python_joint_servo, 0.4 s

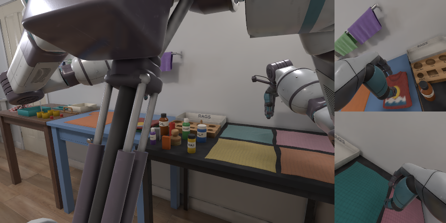R joints 59 25 -26 96 22 -85 26, 824 -203 903, -1 -1 -100, 100 -1 -1, 46, tips 22 25 153, 30 91 154, 6 91 154. L joints 27 64 -4 134 32 -82 56, 596 405 1003, 16 5 -99, -94 -29 -17, 45, tips 22 -25 153, 30 -90 154, 6 -91 154. Torso joints 480. Base. Camera -241 -165 1120, 86 46 -21, 47 -88 -1
right.servo_j([1.027, 0.437, -0.447, 1.676, 0.381, -1.477, 0.454])
right.gripper.move(0.046)
right.move_thumb(0.022, 0.025, 0.153)
right.move_index(0.030, 0.091, 0.154)
right.move_middle(0.006, 0.091, 0.154)
left.servo_j([0.469, 1.117, -0.065, 2.333, 0.555, -1.434, 0.979])
left.gripper.move(0.045)
left.move_thumb(0.022, -0.025, 0.153)
left.move_index(0.030, -0.090, 0.154)
left.move_middle(0.006, -0.091, 0.154)
torso.move(0.480)
base.move(0.000, 0.000, 0.000)

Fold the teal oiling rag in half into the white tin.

right.servo_j([1.018, 0.435, -0.449, 1.664, 0.377, -1.457, 0.453])
right.move_middle(0.006, 0.091, 0.155)
left.servo_j([0.758, 0.920, -0.310, 2.262, 0.457, -1.568, 0.911])
left.move_middle(0.006, -0.091, 0.155)
torso.move(0.482)
